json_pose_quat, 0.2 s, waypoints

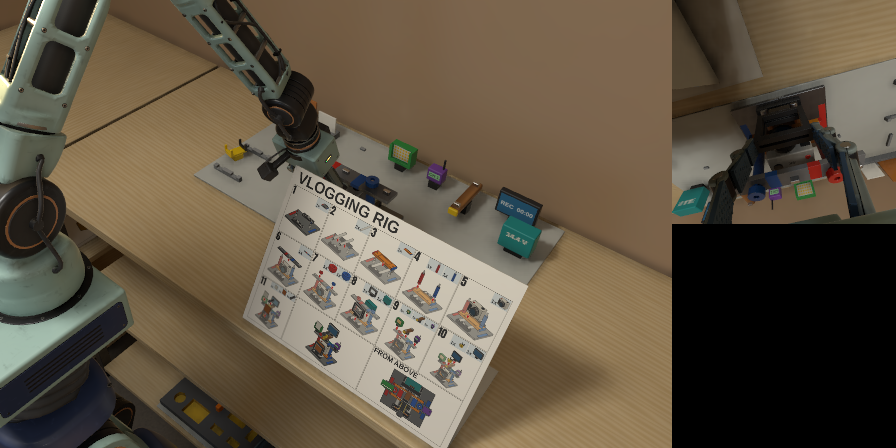R 538 -116 128, 37 0 -93, -1 100 0, 81. Base. Camera -198 -658 912, 60 41 -69, 61 -79 5
{"arm": {"position": [0.538, -0.116, 0.128], "rotation": [0.189, -0.005, 0.982, 0.000], "gripper": 0.081}, "base": [0.000, 0.000, 0.000]}

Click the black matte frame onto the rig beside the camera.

{"arm": {"position": [0.540, -0.116, 0.115], "rotation": [0.187, -0.006, 0.982, -0.001], "gripper": 0.072}}
